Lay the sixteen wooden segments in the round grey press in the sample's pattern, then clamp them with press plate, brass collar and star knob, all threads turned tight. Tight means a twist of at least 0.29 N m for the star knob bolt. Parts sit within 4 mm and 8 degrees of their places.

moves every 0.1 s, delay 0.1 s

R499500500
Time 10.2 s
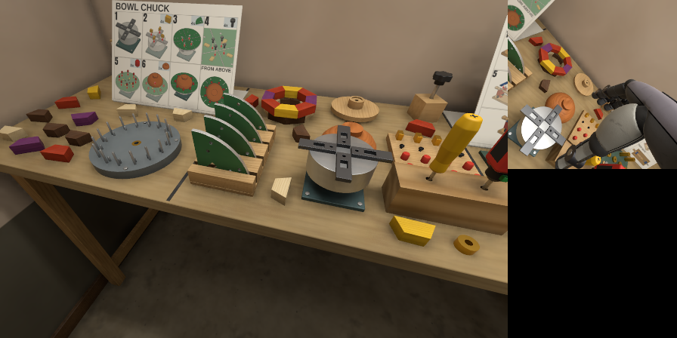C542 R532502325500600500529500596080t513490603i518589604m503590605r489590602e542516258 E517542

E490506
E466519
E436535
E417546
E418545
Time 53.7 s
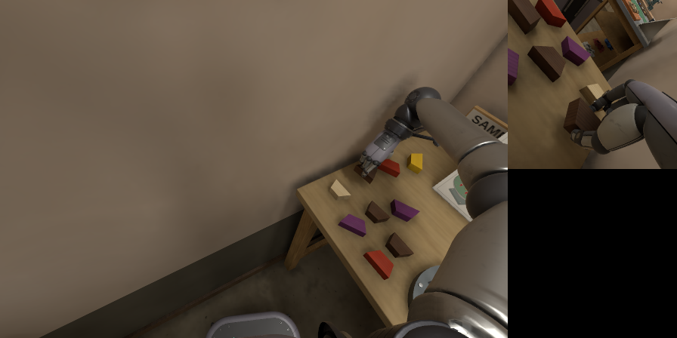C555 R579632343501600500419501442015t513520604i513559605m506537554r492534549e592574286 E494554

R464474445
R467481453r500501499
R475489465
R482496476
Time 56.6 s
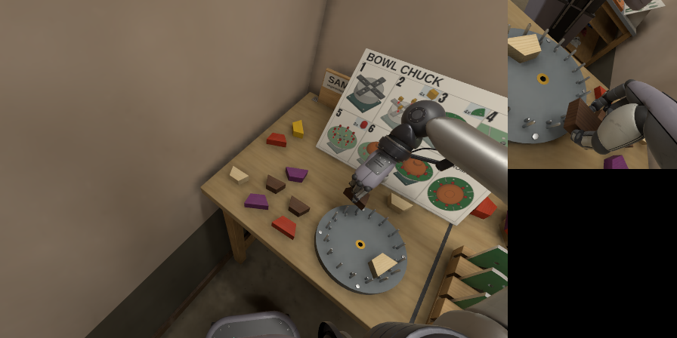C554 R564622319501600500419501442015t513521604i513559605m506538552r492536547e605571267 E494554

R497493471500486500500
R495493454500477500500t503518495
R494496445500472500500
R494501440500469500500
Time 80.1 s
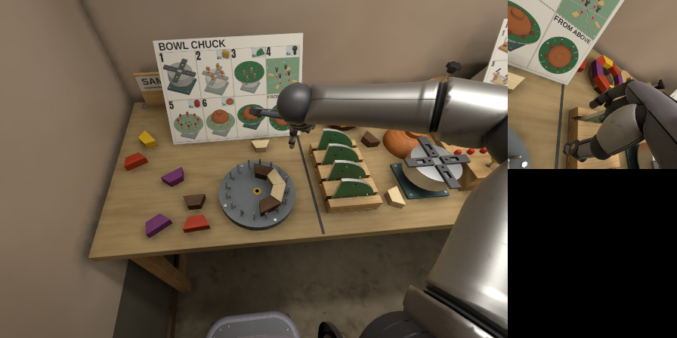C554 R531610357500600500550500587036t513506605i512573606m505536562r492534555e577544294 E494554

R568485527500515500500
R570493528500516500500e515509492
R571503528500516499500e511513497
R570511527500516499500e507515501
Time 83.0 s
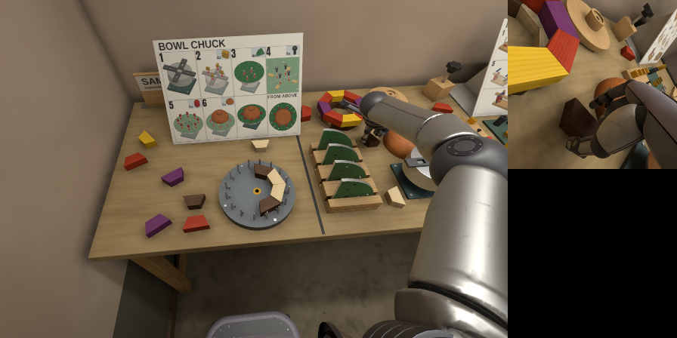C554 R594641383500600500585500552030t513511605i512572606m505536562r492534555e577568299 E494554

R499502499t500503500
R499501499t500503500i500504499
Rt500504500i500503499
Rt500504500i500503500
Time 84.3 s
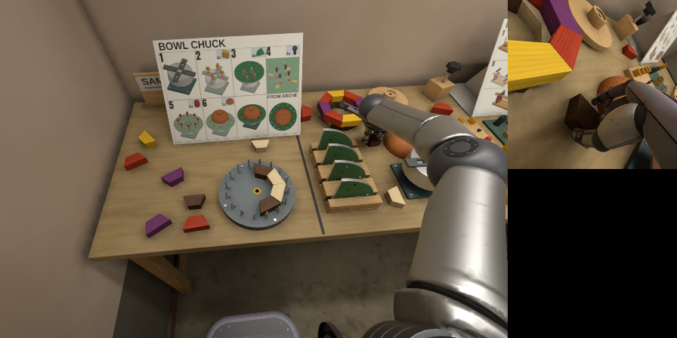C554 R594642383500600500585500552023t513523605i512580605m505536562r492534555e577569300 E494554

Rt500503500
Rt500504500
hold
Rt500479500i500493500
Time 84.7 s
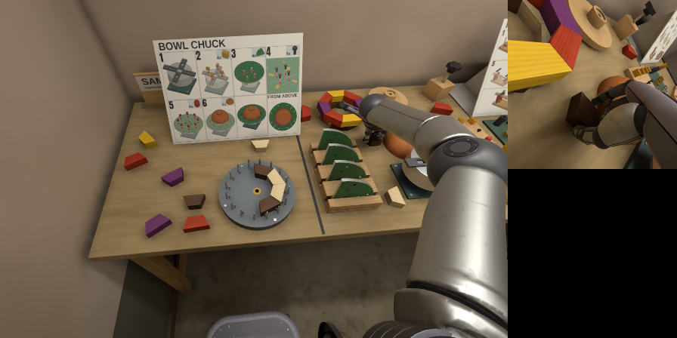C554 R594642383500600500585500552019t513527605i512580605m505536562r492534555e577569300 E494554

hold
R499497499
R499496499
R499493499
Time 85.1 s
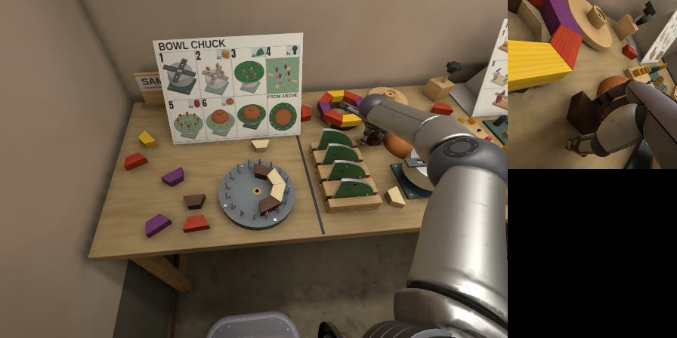C554 R594642383500600500585500552034t513508605i512573605m505536562r492534555e577569300 E494554

R499489499
R499483499
R500478499e505491497
R500479499e505492496
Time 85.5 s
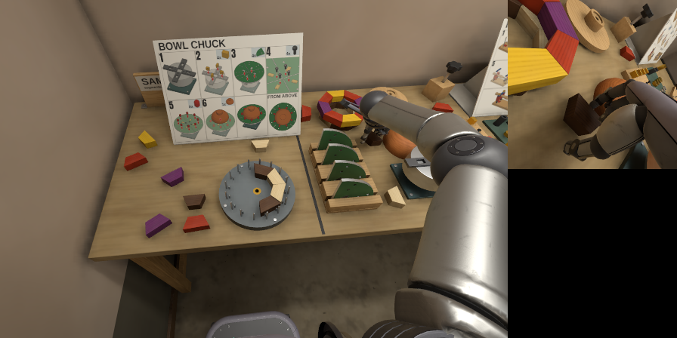C554 R594639383500600500585500552036t513506605i512573605m505536562r492534555e577567299 E494554

Re503496498
R499493499
hold
hold
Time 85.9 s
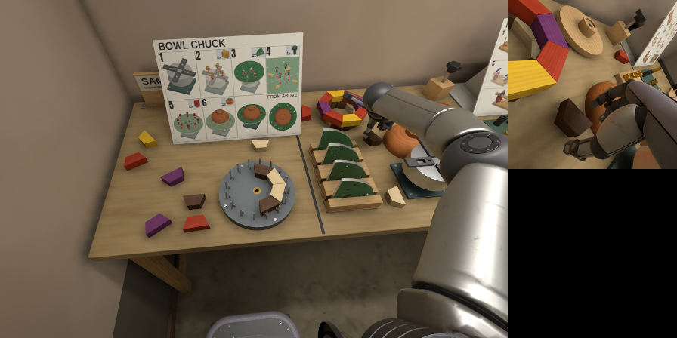C554 R594634383500600500585500552036t513506605i512573605m505536562r492534555e579565298 E494554

hold
R503499501500501500500
R507499503
R507499504
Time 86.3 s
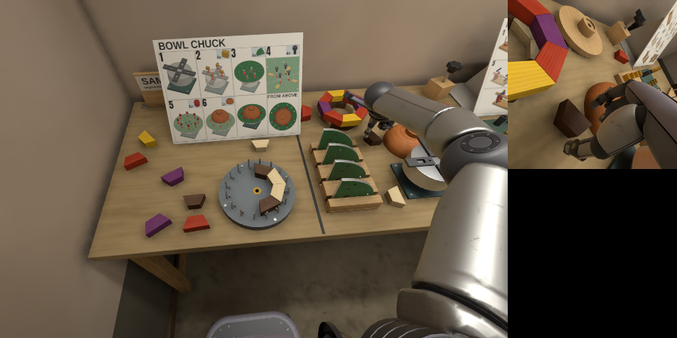C554 R595634383500600500585500552036t513506605i512573605m505536562r492534555e579565298 E494554

hold
hold
hold
hold
R500507499t500504500i500496500
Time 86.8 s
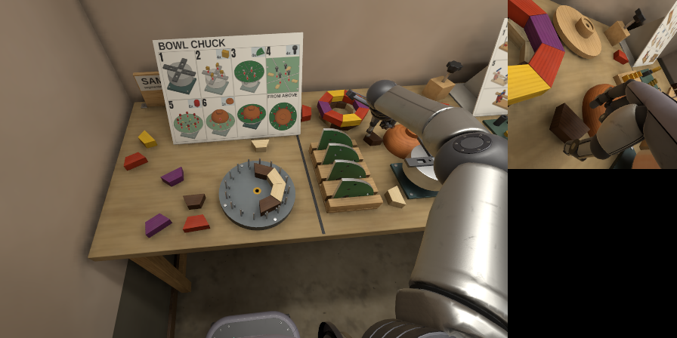C554 R596634384500600500586500552036t513506605i512573605m505536562r492534555e577566299 E494554

R500515499
R500521499i500496500
R499520499t500503500i500495500
R499514499t500503500i500495500
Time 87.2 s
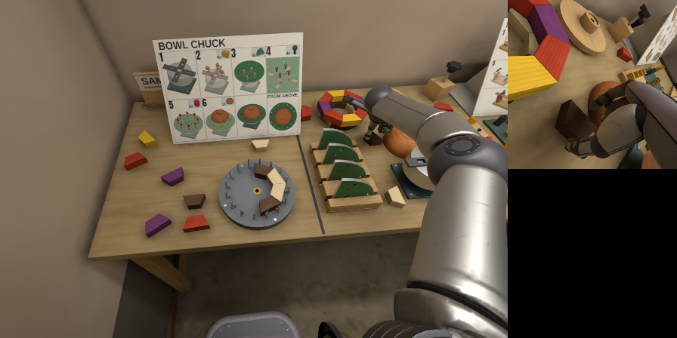C554 R597639384500600500586500552030t513509605i512569605m505536562r492534555e577568300 E494554

Rt500503500i500495500
R499502499t500504500i500494500
Rt500504500i500494500
Rt500504500i500494500
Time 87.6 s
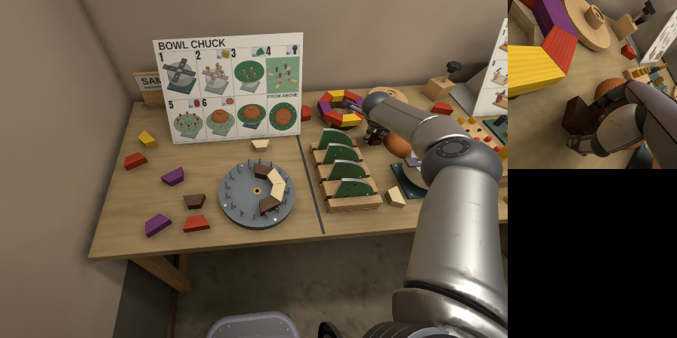C554 R596642384500600500586500552023t513513605i512562606m505536562r492534555e576570300 E494554

Rt500505500i500494500
Rt500505500i500494500
R499497499t500502499i500497499
R499491499t500508498i501491497m500500499r500500499
R498483499500499500500t501514497i502485496m500500497r500500497
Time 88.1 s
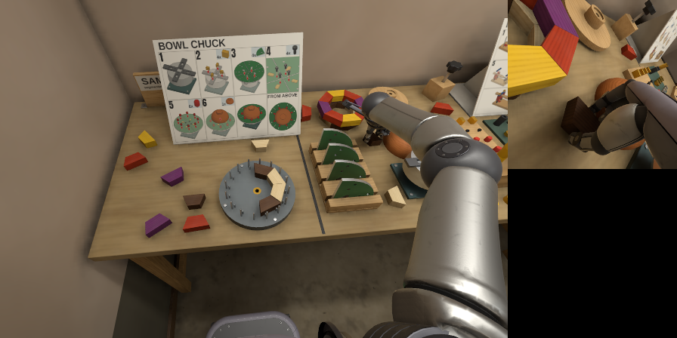C554 R596642384500600500586500552018t513516605i512558606m505536562r492534555e576571300 E494554

R489471495500495500500t501519496i502483495e514481490
R478462491500490500500m500500497e521474483
R465452486500484500500i503483495m500500497r500500498
R456446482500479500500r500500498
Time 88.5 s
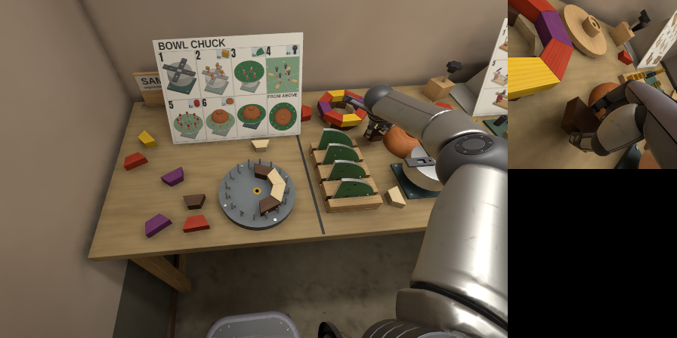C555 R594635383500600500583500556016t513517605i512556605m505537559r492534553e579565298 E494554

R449443480500477500500m500500497r500500498
R446443478500476500500
R444446478499475500500m500500498r500500498
R441451477499474500500m500500498e510482482
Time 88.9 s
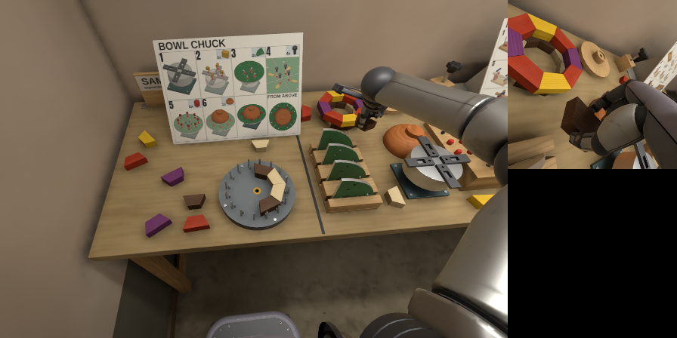C554 R578617377500600500567500575016t513517605i513556605m505537556r492534550e587554289 E494554

R435464475499472500500e507488487
R431478473500471500500m500501498r500501498
R427490471500470501500
R425498471499470501500
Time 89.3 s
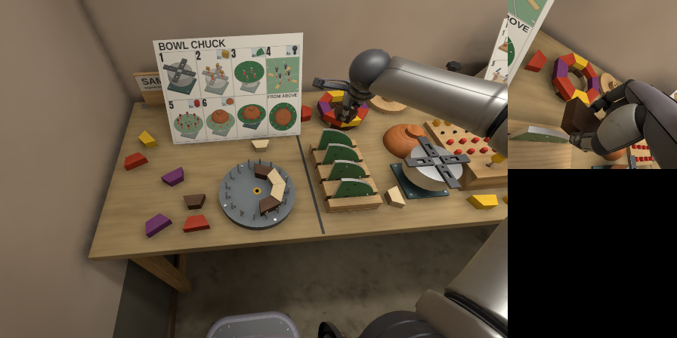C554 R557603369501600500540500592017t513517605i513556605m505537553r492534549e589548284 E494554

R426507471499470501500e492497507
R427517472499470500500t502519495r499501499e489500512
R430526473500471500500
R431531473500471501500
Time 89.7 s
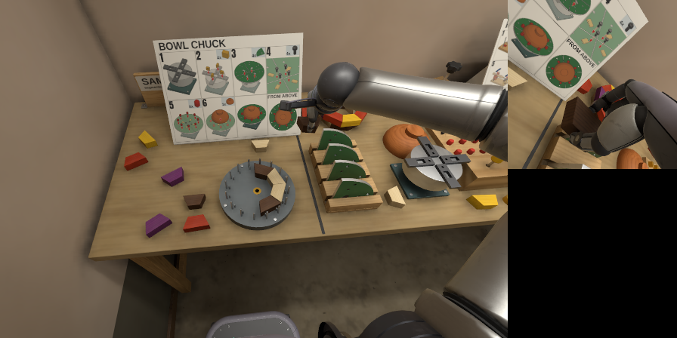C554 R533605359500600500506500600017t513517605i513556605m505538553r492535547e587547286 E494554

R432534473500472501500
R435535474499472501500e474509524
R443532477500476500500e475511523
R453529481500480501500
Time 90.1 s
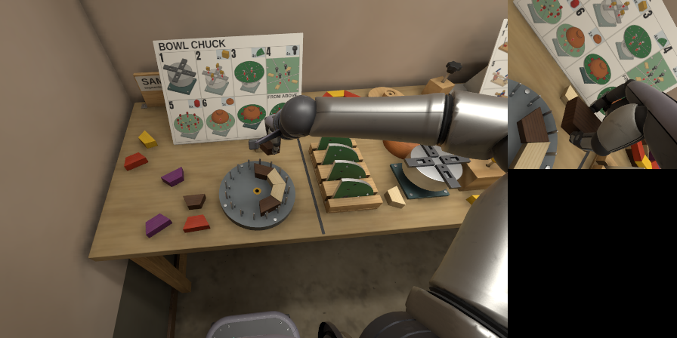C554 R510616350500600500472500596017t513518604i513557606m505538553r491536547e579548293 E494554

R467522487500486501500
R478517491500490501500
R489510495
hold
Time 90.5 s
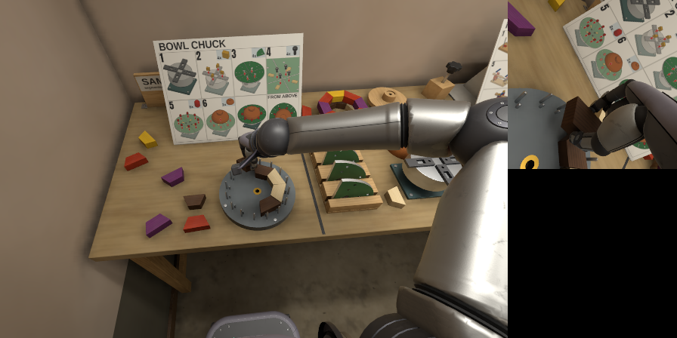C554 R497625345500600500454500589017t513518604i513557606m505538553r491536547e573551299 E494554

hold
hold
R499500500501501500500
R499502501502502501500
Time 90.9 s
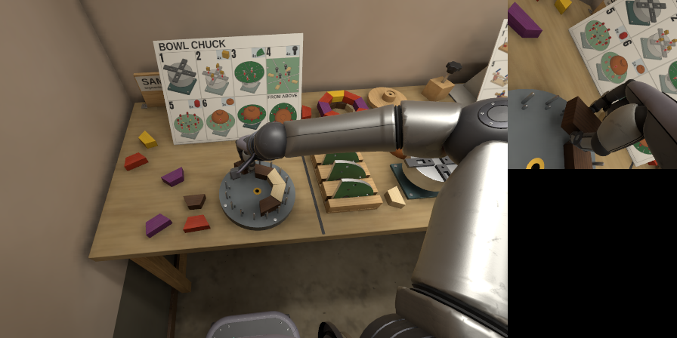C554 R496626345499600500452500588017t513518604i513557606m505538553r491536547e572552299 E494554

R499508501
R500514500
R500521500
R500525499t503518496
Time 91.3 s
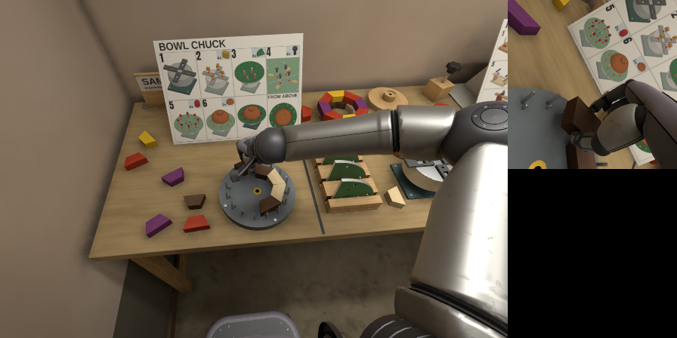C554 R496629345499600501454498589017t513518604i513557606m505538553r491536547e572554300 E494554

R500522500
R500516500
R500509501
R500505501
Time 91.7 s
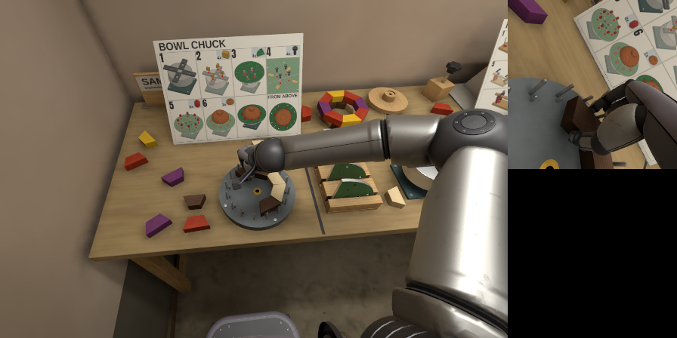C554 R496637345498600501454498589017t514518605i513557606m505538553r491536547e571558301 E494554

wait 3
Rt500509498i501491497
R499499500t499500500i500499500
R499498500t500498500i500501500
R499496500t500497500i500503500
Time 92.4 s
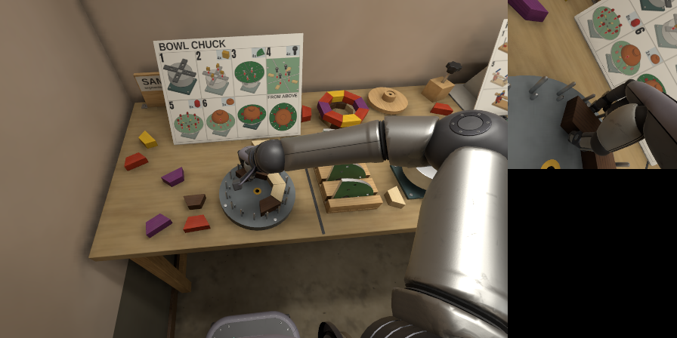C554 R496637346498600502454498589018t514517605i513557605m505538553r491536547e571559302 E494554

R499491499t500497500i500504500
R499485499500500499500t500493500i500509500m500499502r500499502
R499477499t499490500i500513500m500499506r501498505
R500473501500501499500t499493500m500499507r501498506
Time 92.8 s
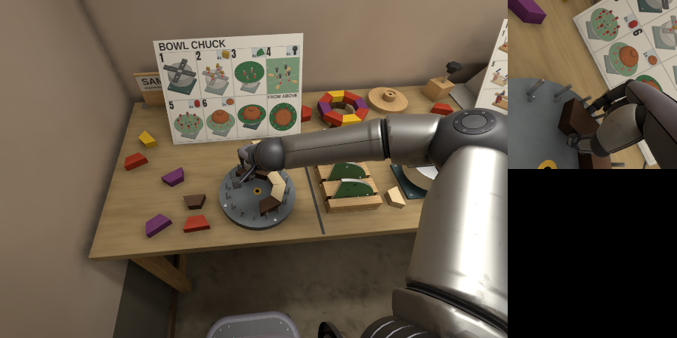C554 R496635346499600502454498589025t514513605i513562606m505537553r491536547e571557301 E494554

R503474511500504500500m500500506r500499505
R508479523499509500500m500500504r500500504
R512486538499514500500e493498503
R515492548500518499500m500500502r500500502e488501506
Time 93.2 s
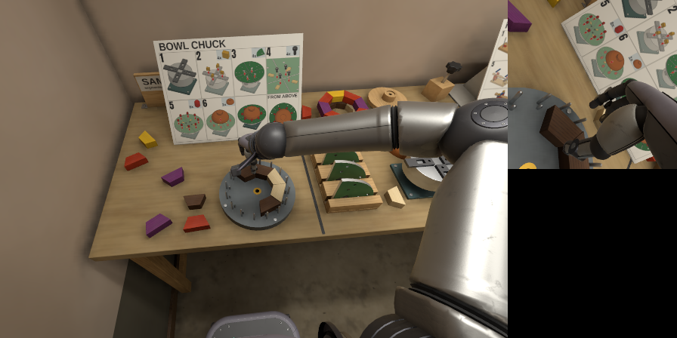C554 R497627349499600501457499590036t513506605i513573606m505536561r491534553e571552300 E494554

R516502552500519499500e483508510
R516511550500519499500e480513512
R514519541500516500500
R511521532500513500500
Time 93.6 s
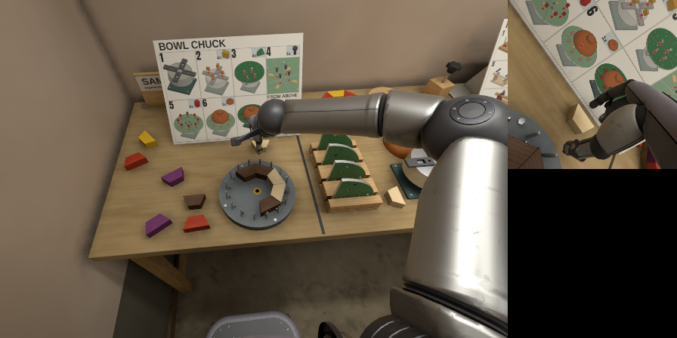C554 R503626366500600500477500597036t513506605i513573606m505536562r492534555e566554303 E494554

R507519521500509500500
R504515513500506499500
R501509506
hold
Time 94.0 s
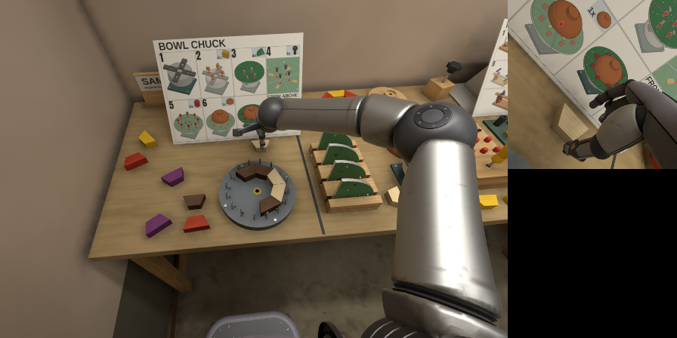C554 R506633375500600499490501599036t513506605i513573606m505536562r492534555e561559306 E494554

R499500499501500500500
hold
hold
R500507499t500503500i500497500
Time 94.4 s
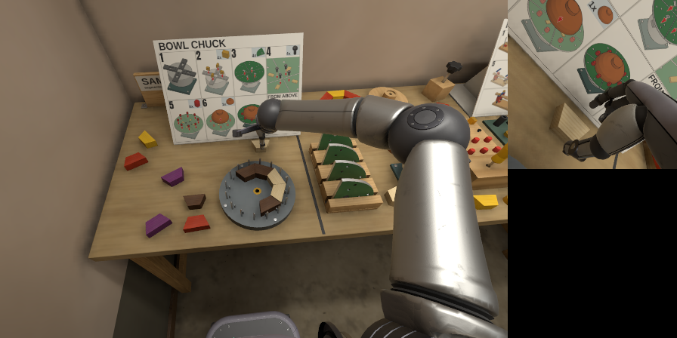C554 R506634376500600500491500600036t513506605i513573606m505536562r492534555e560560306 E494554

R499515499t500504500i500496500
R499521499i500496500
R499520499t500503500i500496500
R499514499t500503500i500496500
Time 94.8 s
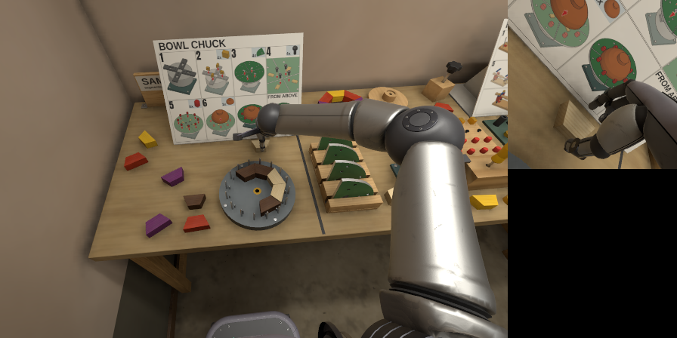C554 R506638376500600500491500600031t513509605i513569606m505536562r492534555e559561307 E494554

R499508499t500503500i500495500
Rt500504500i500495500
Rt499504500i500494500
Rt499504500i500494500
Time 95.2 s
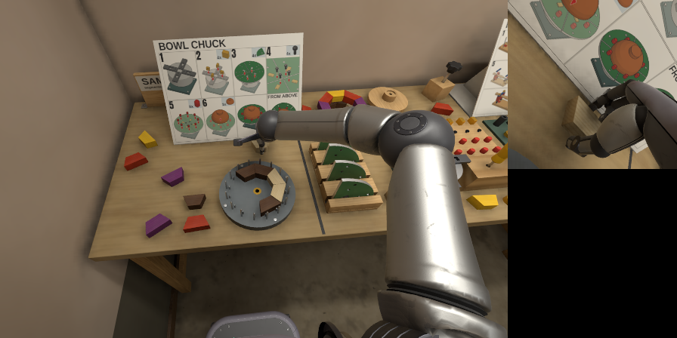C554 R506643375500600500491500600025t513512605i513564606m505536562r492534555e558564307 E494554

Rt500504500i500494500
Rt500505500i500494500
Rt500505500i500493500
R500496499t500505499i500494498
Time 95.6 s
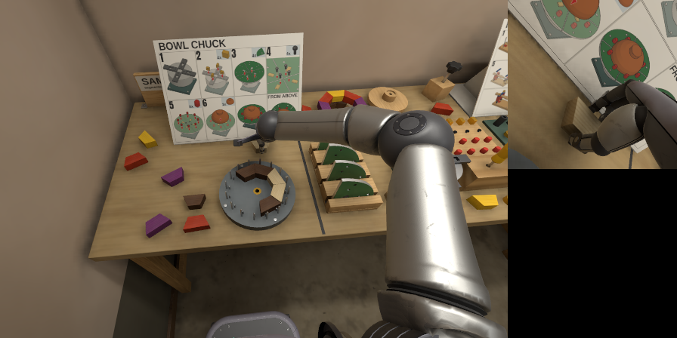C554 R506643375500600500491500600019t513516605i513558606m505536562r491534555e558564307 E494554

R500490499t501511497i502488496m500500498r500500498
R499481497500498501500t502518495i503483494m500500497
R495469489500490501500r500500497e516486493
R490458479500480500500t501519496i502483495m500500497
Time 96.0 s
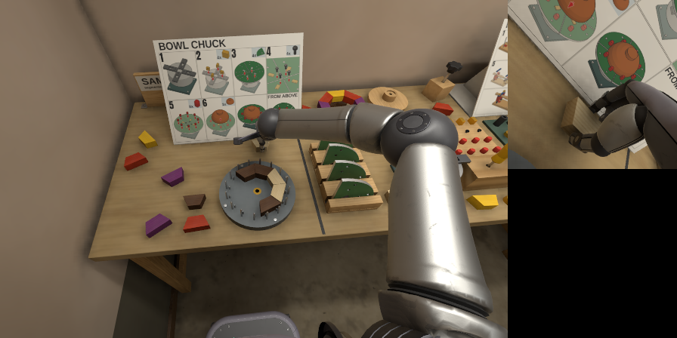C554 R506640375500600500490500600017t513517604i513556605m505536561r492534554e559562307 E494554

R485450467500469500500t501518496m500500497r500500498
R481451457500462500500r500500498
R478465449500457500500m500500497r500500498
R476483445500455500500e524497487
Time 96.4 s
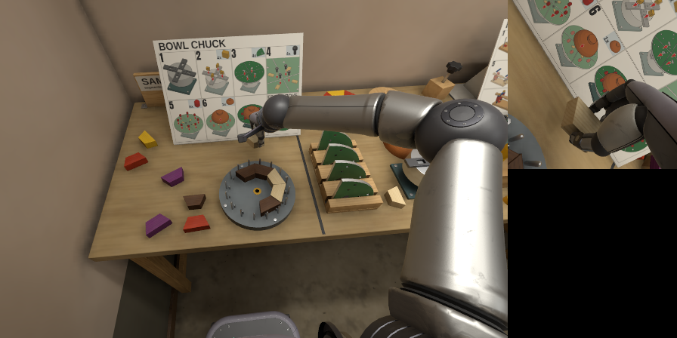C554 R502625366500600500461500592016t513517604i513556605m505536557r492534551e568554302 E494554

R475497443500454500500m500500497r500501498e519507492
R475504445500455500500e514513496
R478508451500460500500
R482510460500468501500m500501499r500501498
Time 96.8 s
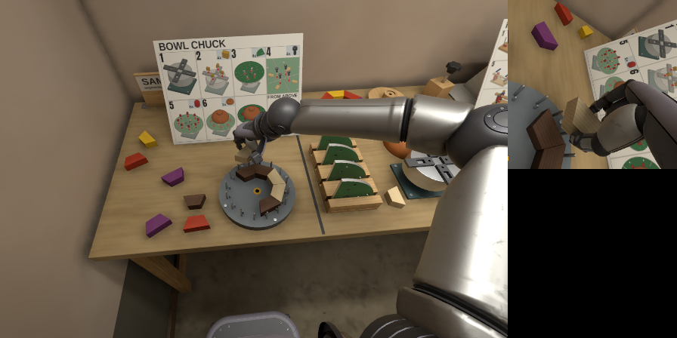C554 R494622348500600501420500560016t513517604i513556605m505537554r491535549e574554299 E494554

R487511472500477501500
R491510481499485500500
R495507490499492500500
hold
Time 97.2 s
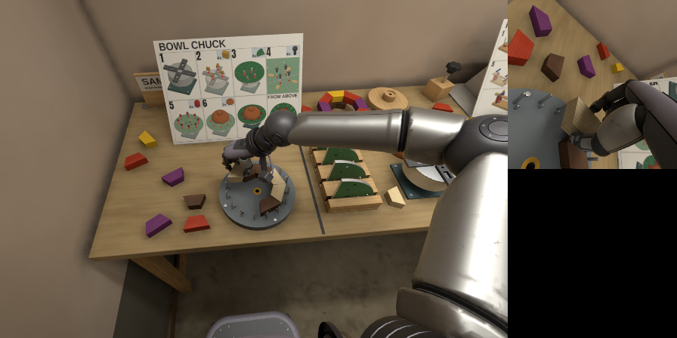C554 R490625337499600501405499532017t513517604i513556605m505537553r491536547e576558299 E494554

R498501498500499500500
hold
hold
R499507500
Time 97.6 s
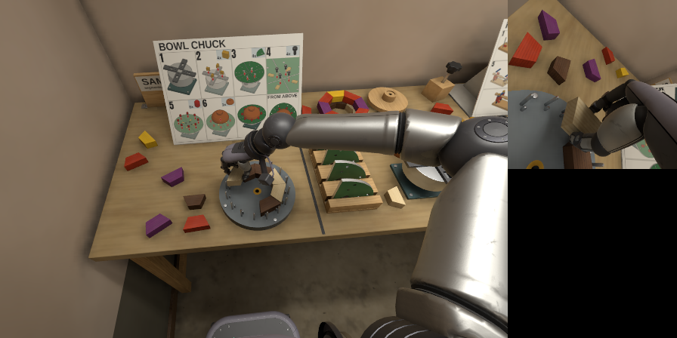C554 R489626336499600501404499529017t513517604i513556605m505537553r491536547e575559300 E494554

R499515501500499499500
R499523501
R499525500
R499522500e496512504
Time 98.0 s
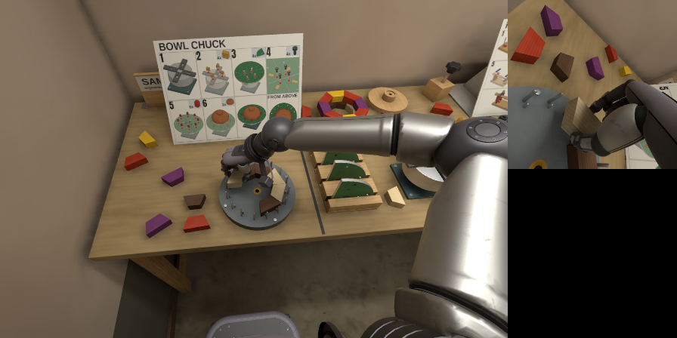C554 R489630336500600500404500529017t513517604i513556605m505537553r491536547e574561301 E494554

R499516501501500500500
R499509501
R499505501
hold
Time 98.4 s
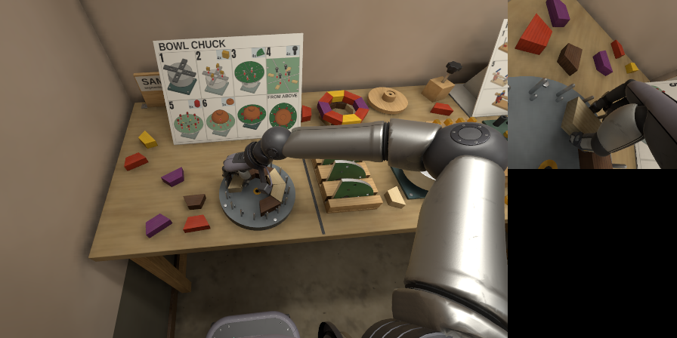C554 R489637337500600501404500528017t513517604i513556605m505537553r491536547e573564302 E494554

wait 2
Rt500509499i501491498
R499499499t500499500i500499500
R499498499t500499500i500501500
R499496499t500498500i500503500
R499492500t500497500i500504500
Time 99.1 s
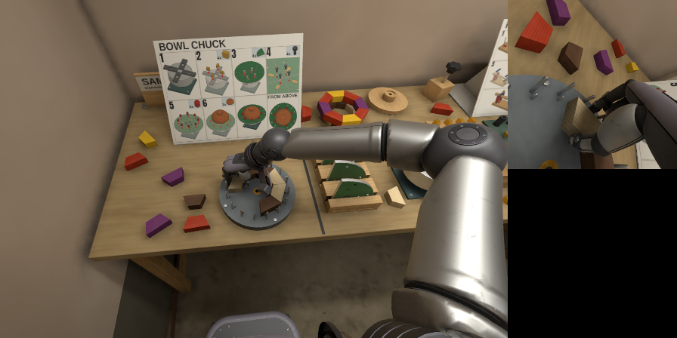C554 R489637337500600501404500528019t512515605i512558606m505537553r491536547e573564302 E494554

R499487499t500493500i500510500m500499502r500499502
R499481499t500489500i500513500m500500505r500499504
R498477499500502499500t500493500m500499506r500499504
R491477496500510499500m500500505r500499505e495481499
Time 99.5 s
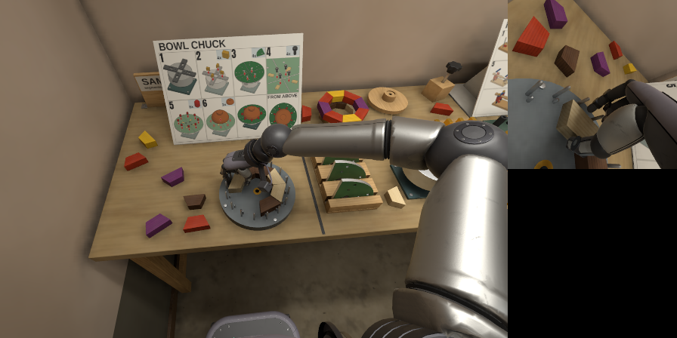C554 R489634337500600501404500529030t512509605i512567606m505537555r492535549e573562301 E494554

R482480493499520499500m500500504r500499504e488475501
R474485488499529500500m500500503r500500503e479478505
R469488487500534500500r500500502e473483508
R465492486500538500500e466492512
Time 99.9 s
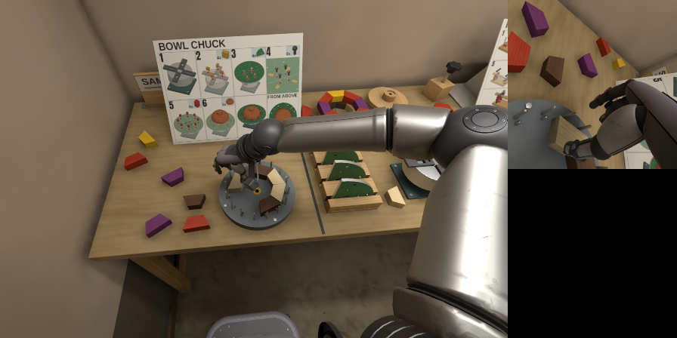C554 R485627335501600500411501546036t512505605i512572606m505537561r492534554e570555301 E494554

R462496486501541501500
R461505485501543501500
R461514485501544501500
R466519486501540501500
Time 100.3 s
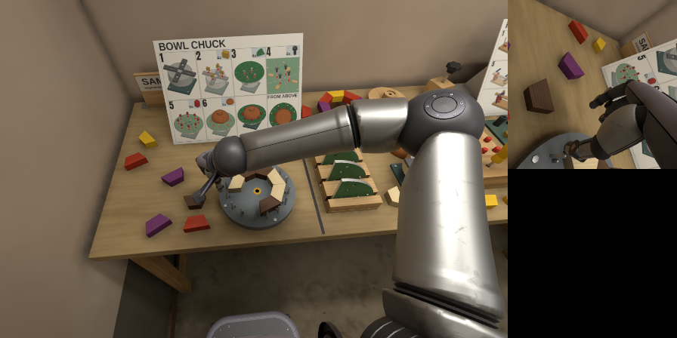C554 R473626331502600500440501580036t512505605i512572606m505536562r492534555e556553306 E494554

R471520488501534501500
R479517491501525501500e460518504
R486513493501518501500
R492509496500511500500
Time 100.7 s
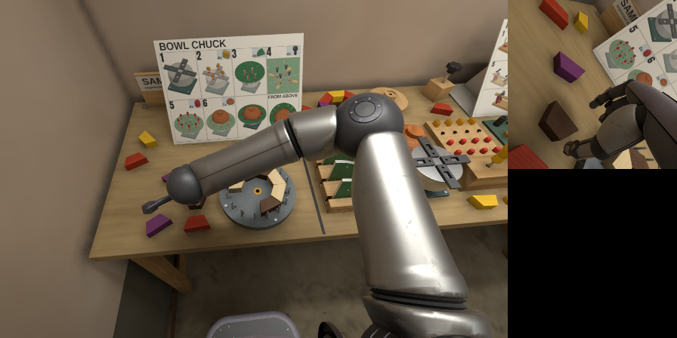C554 R463632327501600500479500598036t512505605i512572606m505536562r492534555e538558309 E494554

R496505497500505500500
hold
hold
hold
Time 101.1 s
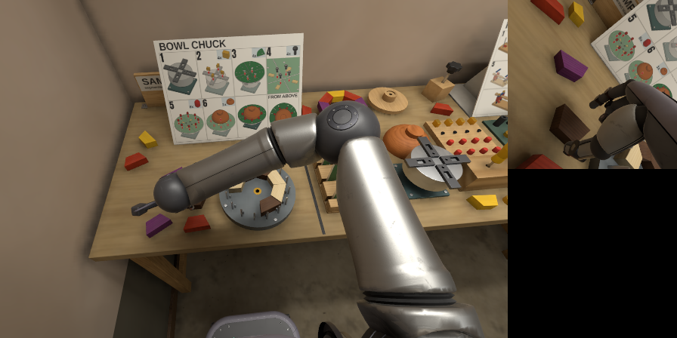C554 R461635326500600500488500599036t512505605i512572606m505536562r492534555e533561309 E494554

R500499500
hold
R500501500t500504500i500497500
R501509499
R501516499t500504500
R501520499t500504500i500497500
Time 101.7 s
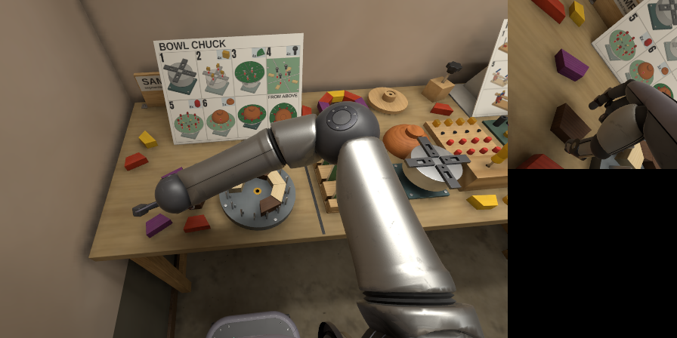C554 R461636326500600500488500599032t512508605i512570606m505536562r492534555e533561309 E494554

R500518500t500504500i500496500
R500513499t500504500
R500507499t500504500i500495500
Rt500504500i500495500
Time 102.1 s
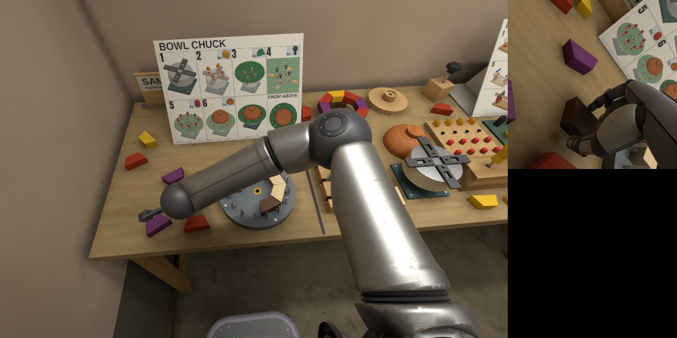C554 R461642325500600500488500599026t513513605i512566606m505536562r492534555e532565309 E494554

Rt500504500i500494500
Rt500504500i500493500
Rt500505500i500493500
Rt500505500i500493500
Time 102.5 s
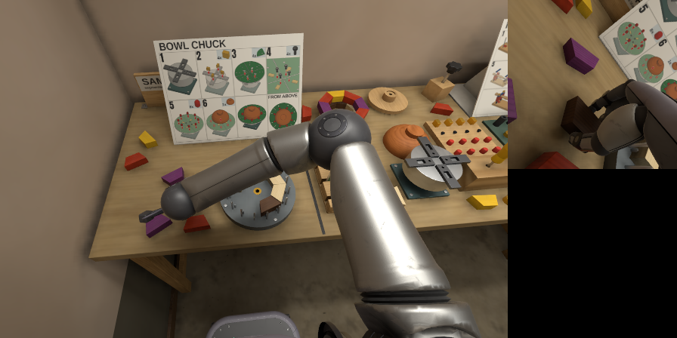C554 R461643326500600500488500599018t513517605i512560606m505536562r492534555e532565309 E494554

Rt500505499i501493498
Rt501511497i502487496m500500498r500500498
R500501500t501518495i503482494m500500497
Rr500500497
